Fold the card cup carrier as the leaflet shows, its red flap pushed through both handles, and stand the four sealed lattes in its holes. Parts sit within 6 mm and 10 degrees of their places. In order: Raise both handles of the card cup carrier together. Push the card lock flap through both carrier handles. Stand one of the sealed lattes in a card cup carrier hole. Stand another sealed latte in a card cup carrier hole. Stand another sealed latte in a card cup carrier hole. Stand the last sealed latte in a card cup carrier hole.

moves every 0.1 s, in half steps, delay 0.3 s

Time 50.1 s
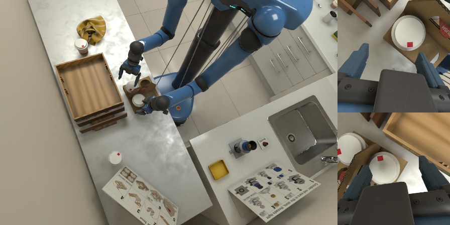C570 R490781385478587456411501546094e550760468 L517781345463591520550501587093e601751377

R446500524503568499500 L541498415499434502500
R446498522501568498500 L542498413499436502500
R446498522501568498500 L544498414499436502500
R448498523503568497500 L544500414499434502500
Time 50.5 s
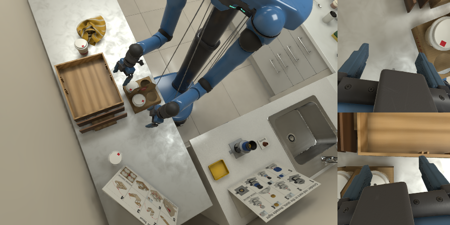C570 R478780390461588473447502584094e547760463 L526780326457590499500502600093e608753377

R453496523503564497500 L544498414499434502500
R463494518503552499500 L545498417499436502500
R474494512500536500500 L545498423499438502500
R487496506500518500500 L536494439499450502500
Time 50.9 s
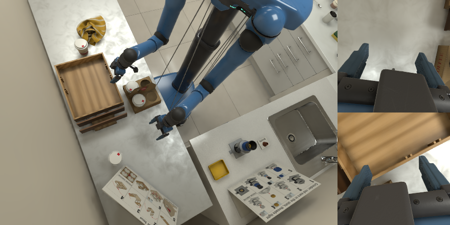C570 R466780395454589497496501600094e539758454 L535780307461590478452501588093e610753374

L525494458500466500500
L514496480500482500500
R502498501500500500500 L504498495
hold
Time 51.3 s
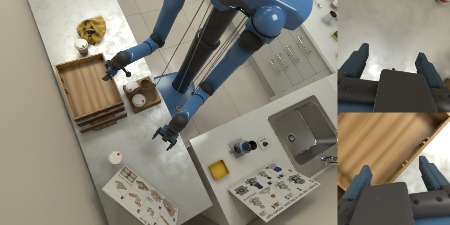C570 R460779398456589511525500597094e534756448 L544780290473589463418500558093e609751370

R500500500
hold
hold
B501502496
